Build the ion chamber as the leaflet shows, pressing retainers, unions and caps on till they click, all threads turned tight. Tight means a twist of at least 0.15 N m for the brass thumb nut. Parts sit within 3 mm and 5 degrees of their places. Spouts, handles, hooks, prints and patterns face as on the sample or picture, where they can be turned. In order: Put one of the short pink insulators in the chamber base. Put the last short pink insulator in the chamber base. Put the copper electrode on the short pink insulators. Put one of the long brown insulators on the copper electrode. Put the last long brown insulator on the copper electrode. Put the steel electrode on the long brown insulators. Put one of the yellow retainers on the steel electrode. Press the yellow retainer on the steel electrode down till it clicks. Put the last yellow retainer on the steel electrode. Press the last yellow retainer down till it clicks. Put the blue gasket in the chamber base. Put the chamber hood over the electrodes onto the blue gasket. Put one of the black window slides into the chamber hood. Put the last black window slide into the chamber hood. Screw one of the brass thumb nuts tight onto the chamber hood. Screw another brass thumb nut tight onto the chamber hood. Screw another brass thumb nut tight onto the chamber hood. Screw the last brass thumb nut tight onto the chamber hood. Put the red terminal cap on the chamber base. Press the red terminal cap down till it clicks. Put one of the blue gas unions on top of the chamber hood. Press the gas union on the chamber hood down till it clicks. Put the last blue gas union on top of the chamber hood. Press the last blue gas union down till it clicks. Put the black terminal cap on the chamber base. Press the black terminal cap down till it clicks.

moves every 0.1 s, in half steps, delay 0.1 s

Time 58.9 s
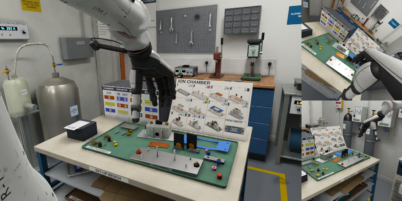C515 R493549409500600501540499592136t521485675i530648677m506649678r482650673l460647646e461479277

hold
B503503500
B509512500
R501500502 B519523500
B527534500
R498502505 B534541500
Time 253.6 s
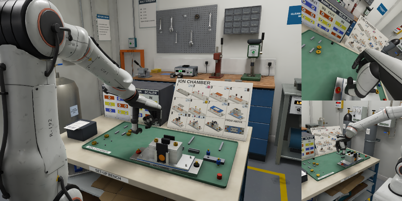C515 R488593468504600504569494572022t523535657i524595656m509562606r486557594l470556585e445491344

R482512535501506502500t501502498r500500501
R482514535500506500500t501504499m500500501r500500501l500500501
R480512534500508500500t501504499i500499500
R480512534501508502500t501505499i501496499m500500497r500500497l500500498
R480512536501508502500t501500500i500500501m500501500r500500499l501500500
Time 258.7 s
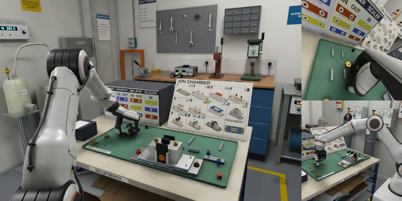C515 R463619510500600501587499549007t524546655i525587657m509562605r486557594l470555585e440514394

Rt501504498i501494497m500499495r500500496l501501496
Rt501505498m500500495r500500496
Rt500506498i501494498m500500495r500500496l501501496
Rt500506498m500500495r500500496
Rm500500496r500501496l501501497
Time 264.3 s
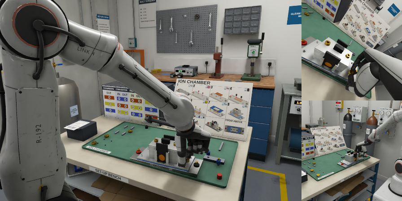C515 R529609427501600501550499586007t525546654i526585656m509564589r486560580l469559573e448491340

R498506496
R497506499
R497506499
R499506498
R500508500
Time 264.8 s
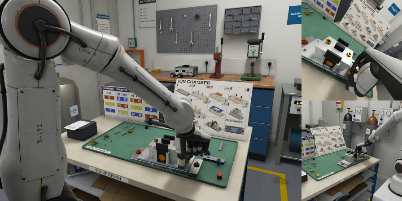C515 R529611426500600501550499586007t525546654i526585656m509564589r486560580l469559573e449491341

R500508500
R499508498
R499498498
hold
hold
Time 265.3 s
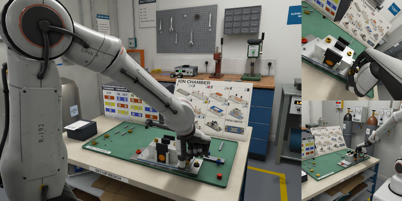C515 R529612426500600501550499586007t525547654i526585656m509564589r486560580l469559573e450491341

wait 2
R500498500t501505499i501495498
R500496500t500502499i500498499
Rt500499500i500501500
Ri500501500
Rt500498500i500502500
hold
R502498499
R518500501
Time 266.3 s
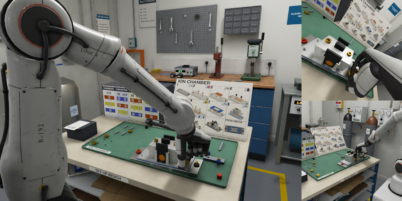C515 R529612427500600501550499586010t524544654i525588657m509564589r486560580l469559573e450491341

R526502506
R497500519t500501499
R459500528
R451500507t502507498
R469500476499500498500t503508498
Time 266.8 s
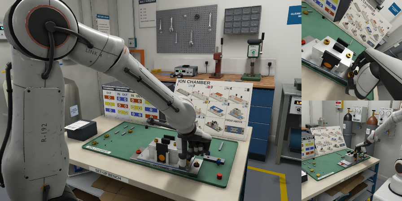C515 R528612429500600501550499586017t522538655i525588657m509564589r486560580l469559573e451492342

R508498458t501503500i500501500m500499505r501499502l500499502
R544498465t500500501m500499508r501499505l501496504
R554502490i499498499m500499508r500499505l501496504
R531502524m500499506r499499503l501498503
R489500541t500499500m500499505r499499503l501500502
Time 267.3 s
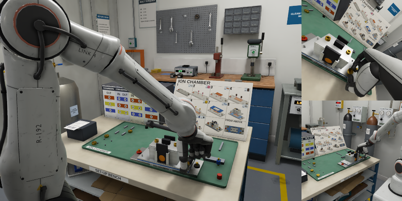C515 R531612424501600501550499587010t525545655i525590657m509563596r487559584l470556576e450491341

R455498538m500500503l501500502
R446500511t505508498r500500503l500500502
R466500475t503507498r500500503l500500502
R510498457t500502500m500500502r500500503l500500502
R546498464t499499500m500500503r500500503l501500502
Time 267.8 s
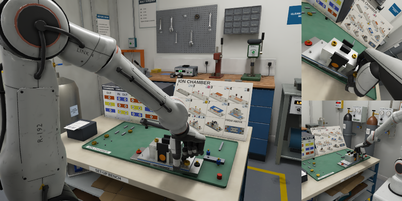C515 R524612427501600501550499586009t525545654i525589657m509562601r486558588l469555580e448491340

R555502492r500500503l501500503
R533500523t500499500r500499502
R490500539m500500501r500499502
R454498536
R447500509t503507499
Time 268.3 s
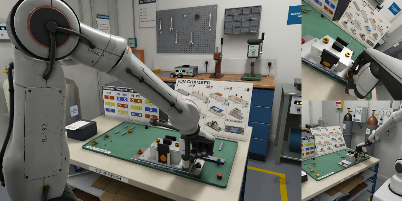C515 R531612428500600501550499587016t522538656i525590657m509562603r486557592l470555583e452492343

R468500474
R513498458t500501500m499500501l500500501
R547498463t500499500r500500501
R552500494m500500501
R535502522
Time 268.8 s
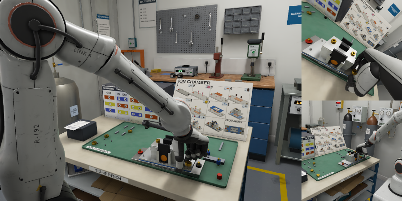C515 R528612424501600501550499587011t525545655i525592657m509562604r486557593l470555584e448491340

R490500539
R455498538
R449500508t501507499
R471500473t500503500
R510498457t500501500
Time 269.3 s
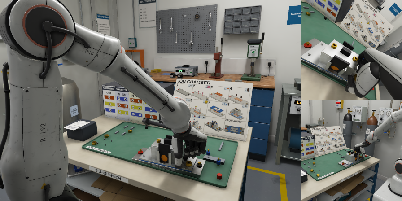C515 R526613430501600500550499586011t524544655i525590657m509561605r486557594l470555584e449491341

R546498464t500499500
R550500495
R535502522
R490500539m500500501
R455498538
